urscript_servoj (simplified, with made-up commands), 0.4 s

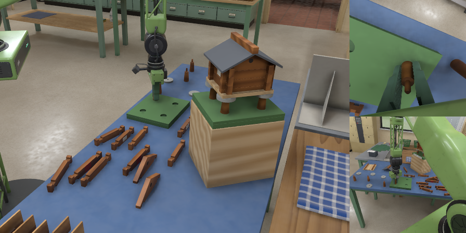R joints 5 54 126 2 -1 -7, 685 -53 25, 0 0 -100, 0 100 0, 21. Torso joints 782. Base. Camera 475 -1345 676, 19 85 -49, 98 -21 2
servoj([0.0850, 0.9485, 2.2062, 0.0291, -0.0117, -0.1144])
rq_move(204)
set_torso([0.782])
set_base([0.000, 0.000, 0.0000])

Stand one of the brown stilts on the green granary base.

servoj([0.0850, 0.9499, 2.2059, 0.0290, -0.0126, -0.1143])
rq_move(174)
set_base([0.000, 0.000, -0.0003])
